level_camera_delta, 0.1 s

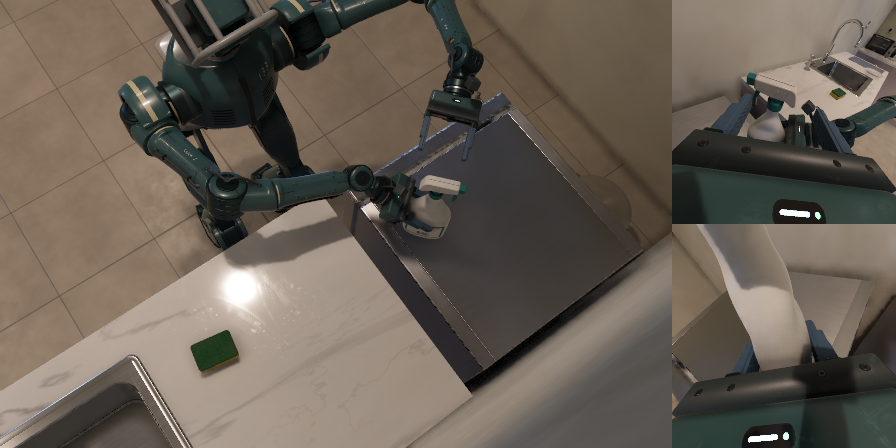R 289 1513 597, 87 42 -26, -29 0 -96, 56. L 289 1322 675, -24 27 -93, -97 -2 24, 85. Camera 2502, 4 93 35, 100 -4 0

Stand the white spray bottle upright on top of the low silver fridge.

R514527512500500500492 L500500500500500500500
